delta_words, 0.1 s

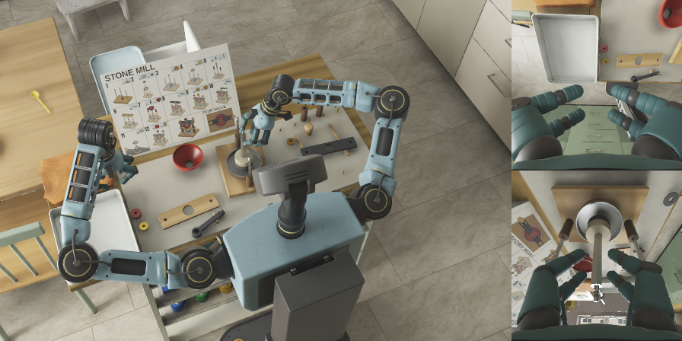R -11 1467 1093, -42 90 -8, 25 4 -97, 30, tips 19 -23 131, 19 23 131, -19 23 131, -19 -23 131. L -374 1350 853, 0 100 0, 92 0 39, 31, tips 19 24 111, 19 -23 110, -19 -23 110, -19 23 110. Base. Camera 1649, 0 83 55, 100 -1 0

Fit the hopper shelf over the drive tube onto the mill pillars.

R right 9 up 9 away 2 close 1t500500500i500500500m500499500r500500500 L right 10 down 20 away 3 ccw 7 open 30t500515511i500484512m500484512r500516512 B500500500
